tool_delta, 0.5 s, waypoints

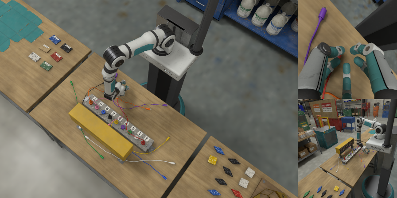R -85 1915 998, 30 72 63, 76 21 -61, 31, tips 0 -23 147, 22 -7 146, 14 19 147, -16 19 146, -24 -6 146. Base. Camera 1965, 5 90 42, 100 -6 0

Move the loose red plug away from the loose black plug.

R472506466500500500498i499500500m500499500r503499500l503499500 B500500500
